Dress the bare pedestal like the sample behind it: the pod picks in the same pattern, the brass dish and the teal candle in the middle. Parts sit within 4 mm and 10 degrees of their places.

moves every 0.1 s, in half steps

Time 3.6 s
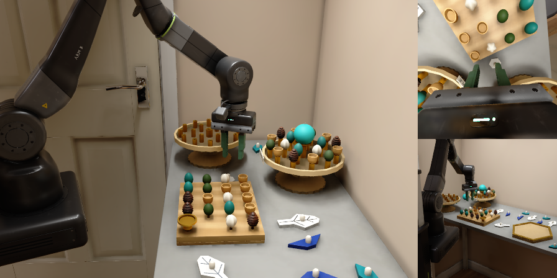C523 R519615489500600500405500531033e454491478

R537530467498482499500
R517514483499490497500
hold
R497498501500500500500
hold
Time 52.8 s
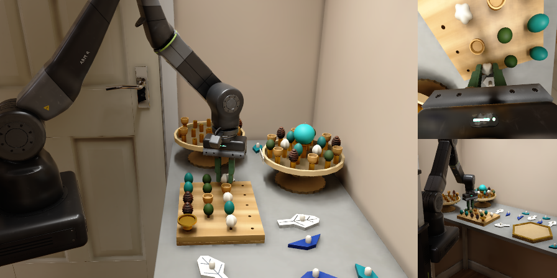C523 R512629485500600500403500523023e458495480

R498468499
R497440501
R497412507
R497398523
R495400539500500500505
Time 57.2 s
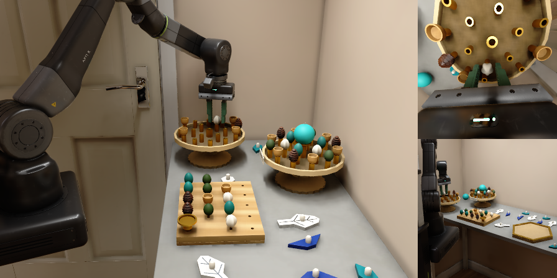C523 R507610552500600500403500523034e444500508

R499468497
R499452487
R501450466
R504462435
R507480406
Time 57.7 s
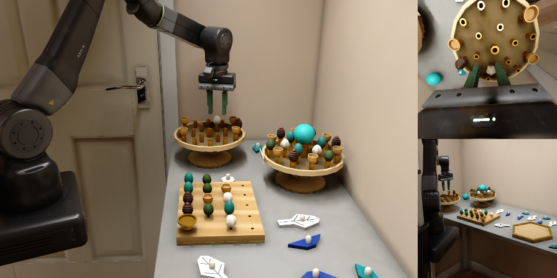C523 R508600543500600500403500523034e442493501

R507498391
R507510389
R507518389
R507524389
R507528389
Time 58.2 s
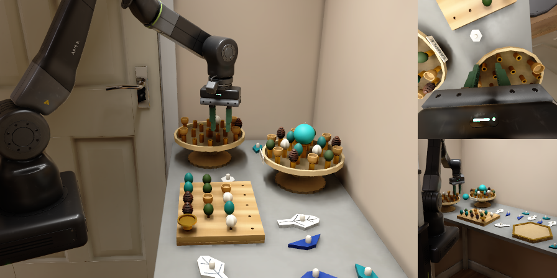C523 R510605513500600501403500523034e443487487

R507530391
R506532393
R506534393
R507536395
R506536397
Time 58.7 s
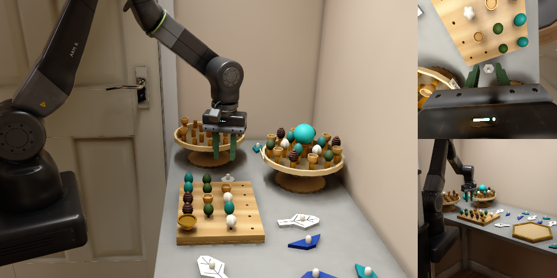C523 R512614484500600501403500523034e448487476

R505532412
R503526432
R501516460
R500506485
hold
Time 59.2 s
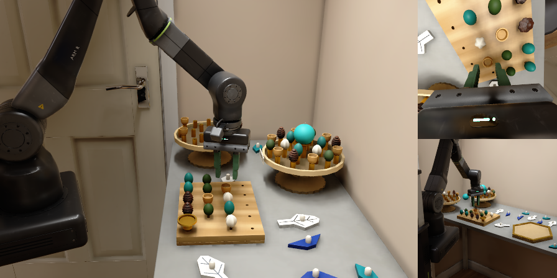C523 R512619472500600501403500523034e453489470

R497498501
hold
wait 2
R499500502
hold
R497498501
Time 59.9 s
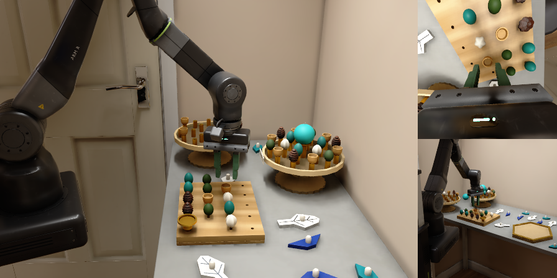C523 R512619472500600500403500523034e454489471

R497498501
hold
R498504499
R498524499
R498544499
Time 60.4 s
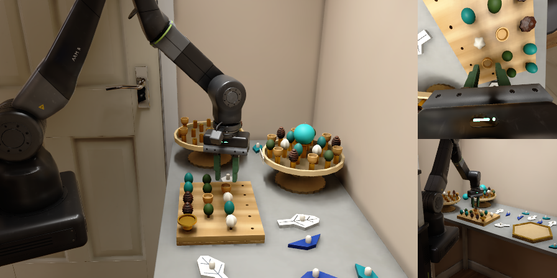C523 R512623472500600500403500523034e455490471

R498546499
R498536499
R497520501
R497506501
hold
hold
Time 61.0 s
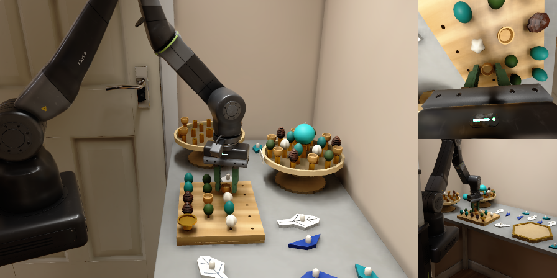C523 R512629472500600500403500523034e460494473

R498498499500500500488
hold
hold
hold
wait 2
R498496499
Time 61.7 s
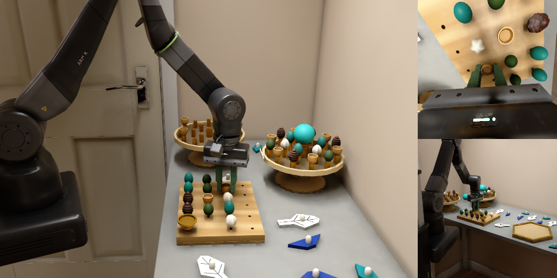C523 R512629472500600500403500523024e460494473

R498478499500500500496
R497456501
R496428509
R495410519
R489406539
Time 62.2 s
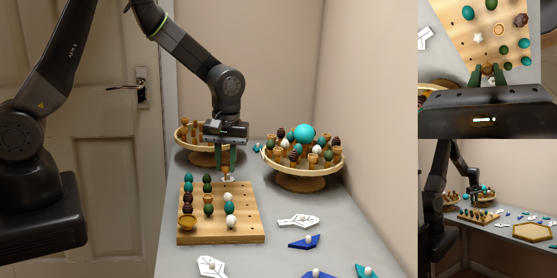C523 R512613475500600500403500523024e451487471

R484412558
R480422574
R478434584
R477446592
R475458596
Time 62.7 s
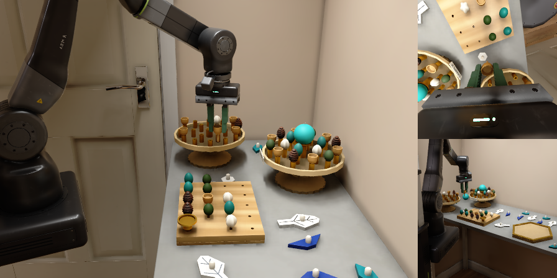C523 R507595497500600500403500523024e437480475

R474472597
R475488596
R478502577
R486508552
R492506525
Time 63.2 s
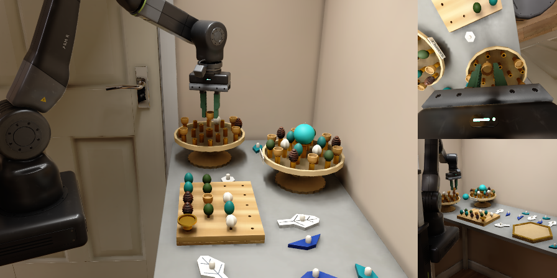C523 R502593517500600500403500523024e434481484

hold
hold
hold
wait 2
R499500497
hold
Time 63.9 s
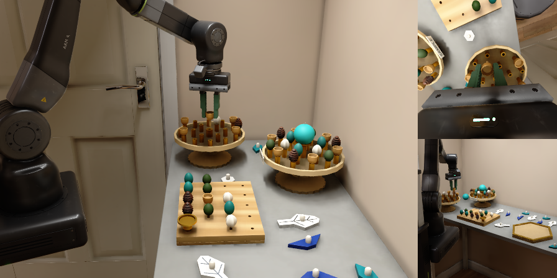C523 R502594518500600500403500523024e434482484

hold
R499498497
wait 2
R496522499
R496546499
R498550499
R498540499
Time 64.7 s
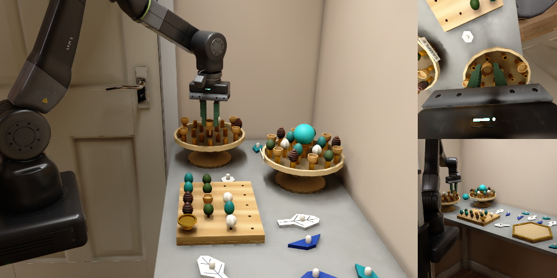C523 R502601517500600500403500523024e437484487

R499532497
R497532497
R499530497
R498524499
R498512499
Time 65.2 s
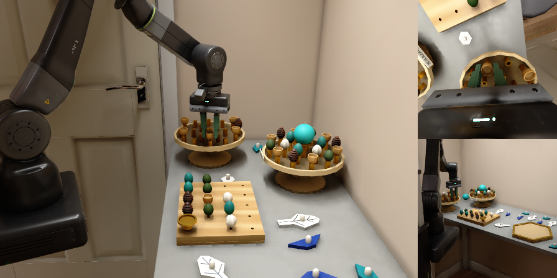C523 R502610517500600500403500523024e441487490

hold
hold
R498500499500500500510
R498500499500500500509
hold
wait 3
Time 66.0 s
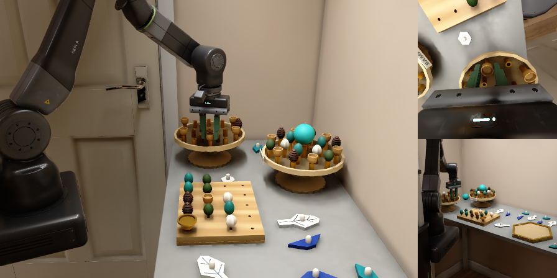C523 R502610517500600500403500523033e441487490

hold
R499498497
R499488497
R501474498
R501468492
R503472475
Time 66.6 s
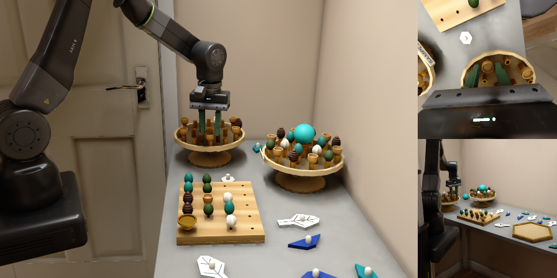C523 R502606517500600500403500523033e439486488

R508482452
R512494425
R516506410
R519512404
R519516402
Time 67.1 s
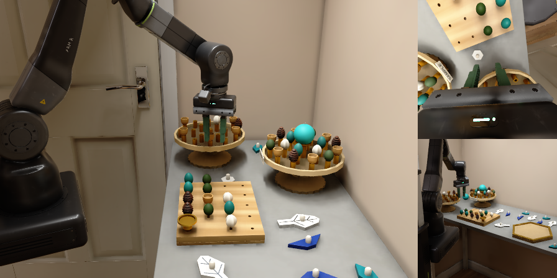C523 R506606498500600500403500523033e441483479

R517520402
R517524403
R516528405
R516532410
R516536412
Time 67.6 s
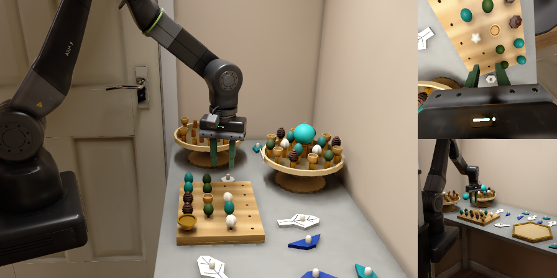C523 R510613472500600501403499523033e449485469

R514532426
R508524447
R504516469
hold
hold
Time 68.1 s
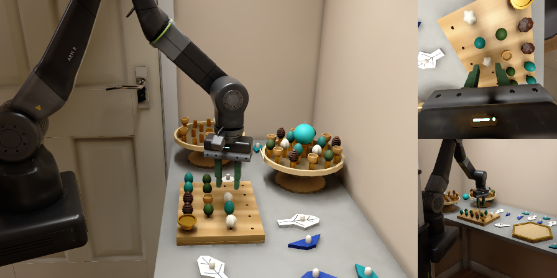C523 R513619459500600500403500523033e455488464

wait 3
R497498501
hold
hold
R497524501
R499546502
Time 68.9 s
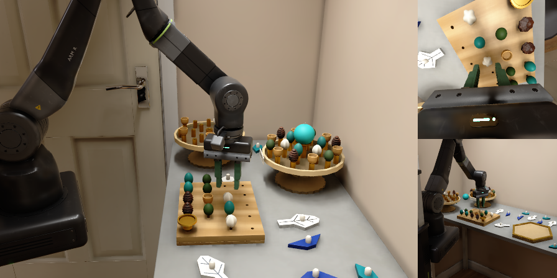C523 R513619460500600500403500523033e456489465

R500550500
R498536499
R496518499
hold
hold
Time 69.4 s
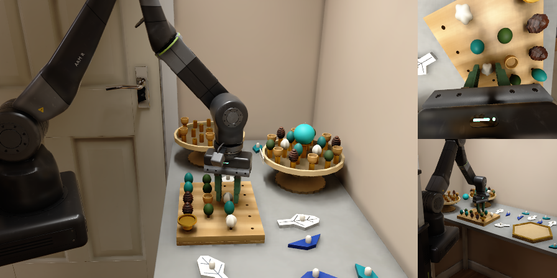C523 R513629460500600500403500523033e461494466

R499498502500500500486
hold
hold
hold
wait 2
R498496499
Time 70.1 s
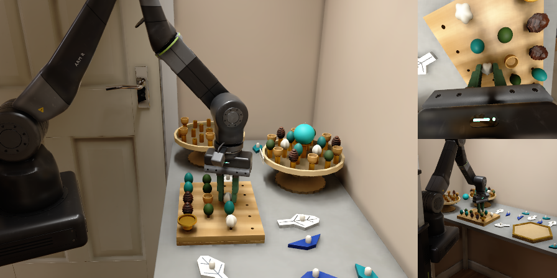C523 R513629460500600500403500523023e461494466

R498478499
R497458501
R494436510
R490422526
R482420551
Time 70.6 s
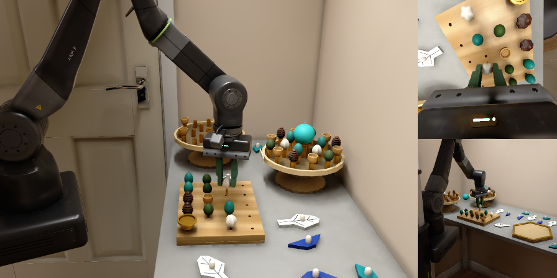C523 R512617462500600500403500523023e452487465

R476428572
R471436585
R469444589
R468452593
R466458596
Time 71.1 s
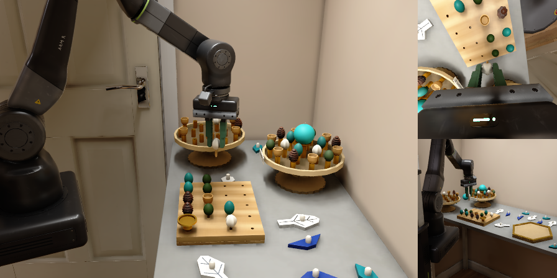C523 R505600485500600500403500523023e437480472

R467462599
R467464599
R465470598
R465476600
R466482603
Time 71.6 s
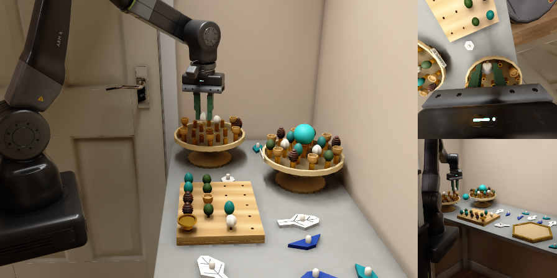C523 R497592512500600500403500523023e429478480

R466488603
R467498599
R468506593
R475514574
R483516549
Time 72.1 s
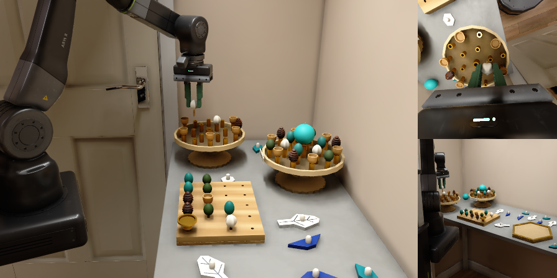C523 R489592538500600499403500523023e427482491

R491512522
hold
hold
hold
hold
hold
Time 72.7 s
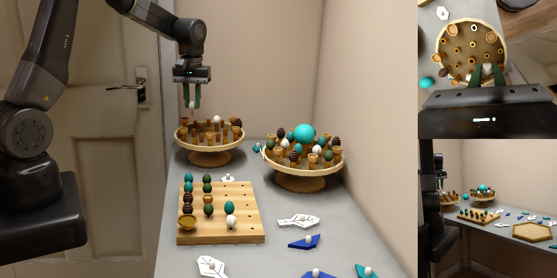C523 R488594541500600500403500523023e428483493

R500498494
hold
hold
hold
R498522499
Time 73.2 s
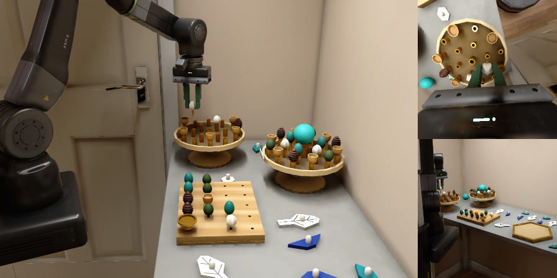C523 R488594540500600500403500523023e428483493

R498546499
R500550500
R498538499
R499532497
R499530497
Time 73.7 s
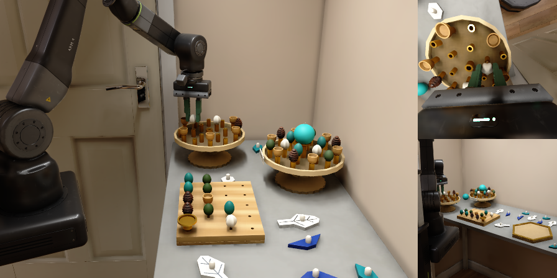C523 R488606540500600500403500523023e431487498

R499528497
R499524497
R499512497
R499504497
hold
hold
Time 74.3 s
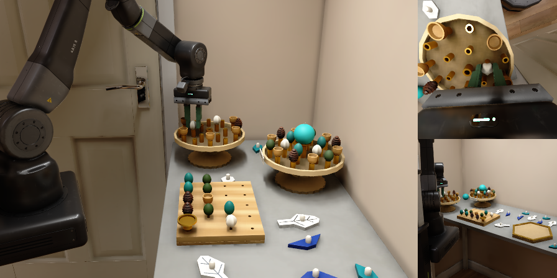C523 R488610540500600500403500523023e433489500

R498498499500500500511
hold
R499498497
hold
R499494497
R499478497
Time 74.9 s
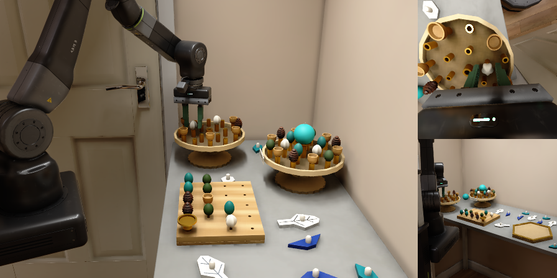C523 R488610540500600500403500523034e433488500

R500458496
R502434484
R508422469
R515434441
R522456416
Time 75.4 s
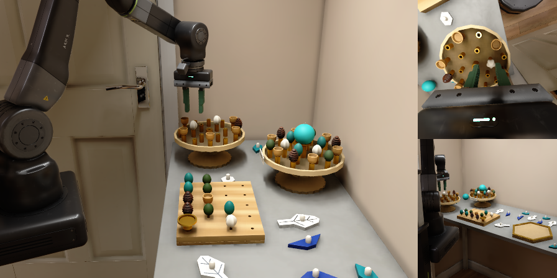C523 R490594534500600500403500523034e428482490

R526482401
R529500395
R529514393
R529520395
R526526396
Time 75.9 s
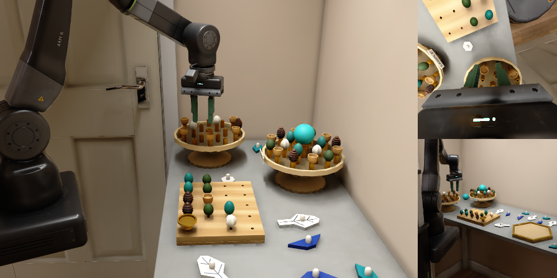C523 R497595506499600501403499523034e431479478

R525532398
R526536401
R526536401499500497500
R526538401
R526540403
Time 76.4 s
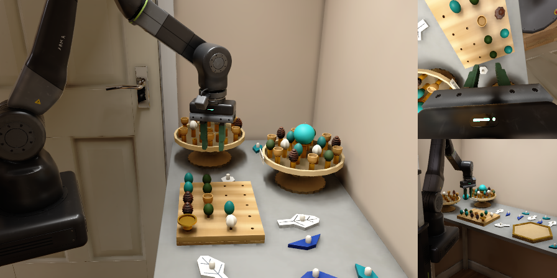C523 R504603482500600500403500523034e439481470

R526542403
R526542403
R524542406
R522540412
R517530429
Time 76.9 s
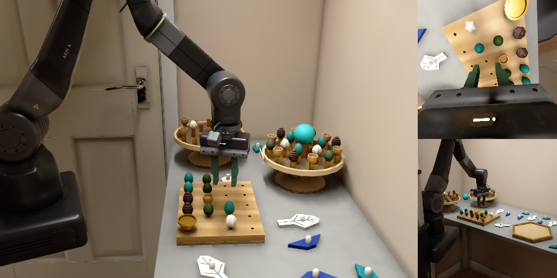C523 R511616454500600501403500523034e452487461

R513518451
R506508474
hold
hold
hold
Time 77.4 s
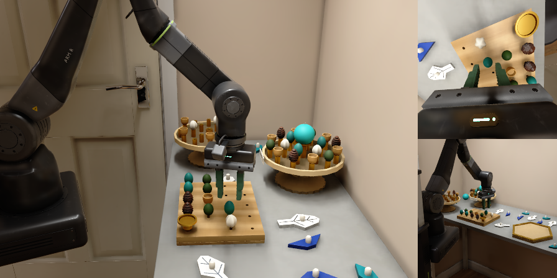C523 R513619447500600500403500523034e456488458

hold
hold
R497498503
hold
R497498503
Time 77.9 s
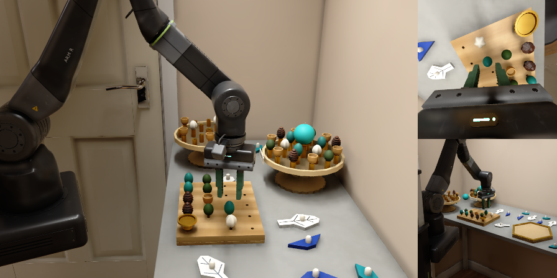C523 R513619447500600500403500523034e455488458

R497500501
hold
R498502499
R498522499
R497544501
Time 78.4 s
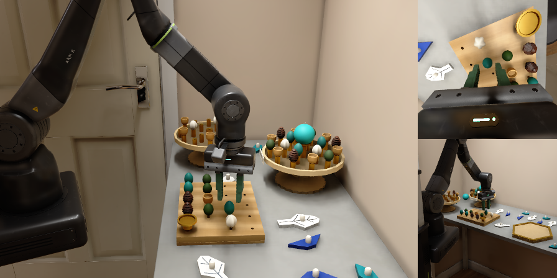C523 R513621447500600500403500523034e457489458

R497548501
R497536501
R498518499
hold
hold
hold
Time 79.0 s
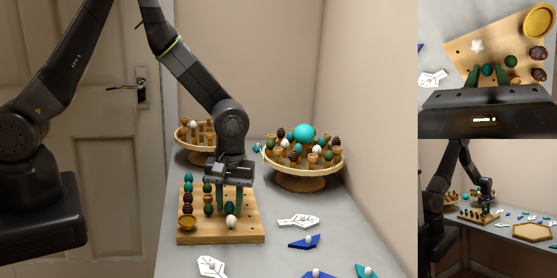C523 R513629447500600500403500523034e462494459

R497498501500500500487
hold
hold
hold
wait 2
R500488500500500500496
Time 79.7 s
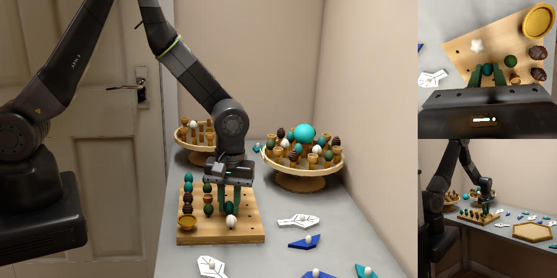C523 R513629447500600500403500523024e462494459

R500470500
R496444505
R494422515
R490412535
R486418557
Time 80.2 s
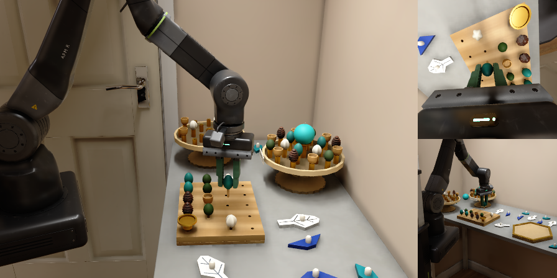C523 R512611452500600500403500523025e451486459

R482430577
R482442590
R480452595
R478460599
R479466601
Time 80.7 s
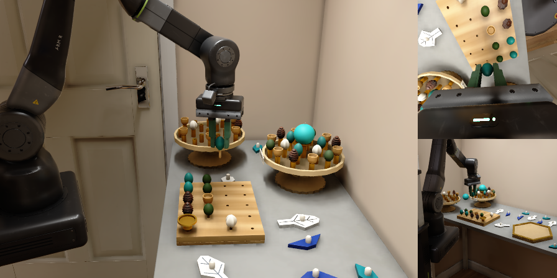C523 R508599475500600500403500523024e438479468

R479472601
R477476603
R479480603
R479484603
R479488603
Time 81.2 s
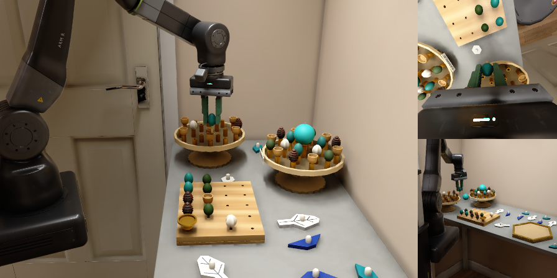C523 R503592506500600500403500523024e433479477

R476490604
R478492605
R478496605
R479500603
R479504601
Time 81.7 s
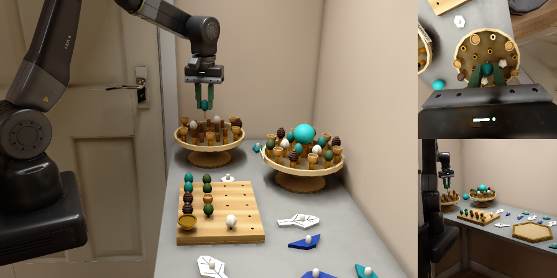C523 R497592534500600499403500523024e432483490

R480506600
R481508585
R486508563
R492504538
R497500514
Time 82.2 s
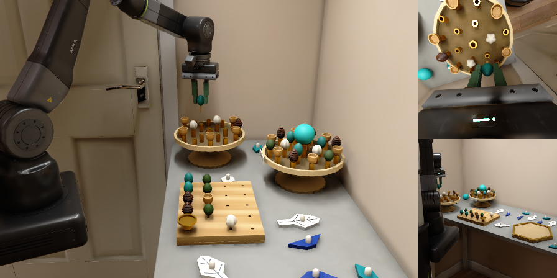C523 R494594552500600500403500523024e432488501

hold
hold
hold
hold
R500500494
hold
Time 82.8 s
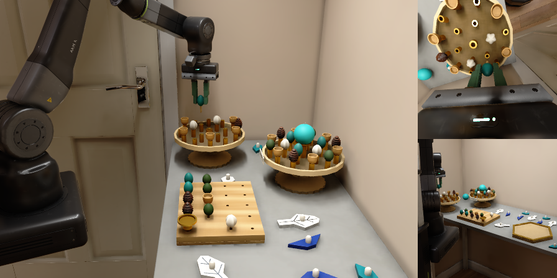C523 R494594552500600500403500523024e432488501

hold
hold
R498522499
R498546499
R498550499
R499538497
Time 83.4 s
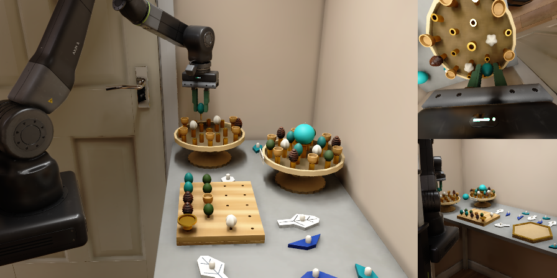C523 R494601552500600500403500523024e434491503

R497532497
R499530497
R499528497
R499524497
R499512497
